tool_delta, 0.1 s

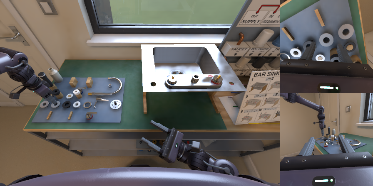R 36 460 159, -86 -19 47, 48 0 88, 65. L -508 568 380, 0 100 0, -87 0 49, 59. Base. Head 0 53. Camera 646, 0 80 60, 100 0 0

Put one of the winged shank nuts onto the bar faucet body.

R500500500500500500500 L500500505 B500500500
